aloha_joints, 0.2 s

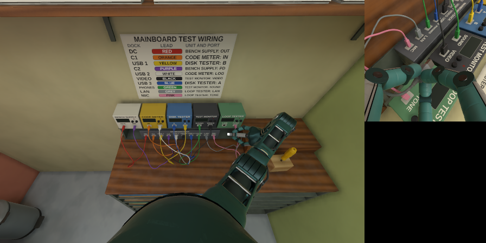R joints 46 50 51 13 -111 -83, 540 -272 189, 51 62 -60, 56 30 77, 5, tips 0 -15 151, 2 1 146, -13 8 152. Torso joints 774. Base. Head 0 50. Camera 107 0 814, 64 0 -77, 0 -100 0
[0.797, 0.877, 0.890, 0.232, -1.939, -1.450, 0.03, 0.000, -0.015, 0.151, 0.002, 0.001, 0.146, -0.013, 0.008, 0.152, 0.774, 0.000, 0.000, 0.000, 0.001, 0.873]

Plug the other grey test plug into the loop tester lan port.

[0.834, 0.761, 1.027, 0.429, -1.942, -1.147, 0.00, 0.000, -0.006, 0.146, 0.003, 0.002, 0.147, 0.000, -0.001, 0.144, 0.774, 0.000, 0.000, 0.000, 0.000, 0.871]
